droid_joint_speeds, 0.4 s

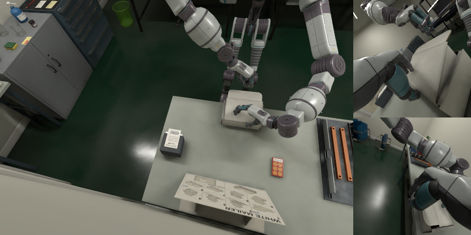R joints 145 34 -147 128 59 -5 44, 516 -21 144, -6 10 -99, 36 93 7, 10, tips 21 43 153, 30 73 154, 6 74 155. L joints 78 25 -55 67 117 -85 -99, 739 3 91, -4 -47 -88, 56 72 -41, 71, tips 21 -11 154, 30 -101 154, 6 -104 155. Torso joints 484. Base. Camera 1292 -138 1094, -43 -21 -88, -24 96 -12

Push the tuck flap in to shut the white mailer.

[0.00, 0.01, 0.01, 0.01, 0.05, -0.01, -0.06, 0.91, 0.000, 0.000, 0.000, 0.000, 0.000, 0.000, 0.000, 0.000, 0.000, -0.08, -0.04, 0.14, -0.15, 0.22, -0.04, -0.03, 0.40, 0.000, 0.000, 0.000, -0.002, -0.007, 0.000, 0.000, 0.000, 0.000, 0.000, 0.000, 0.000, 0.000]
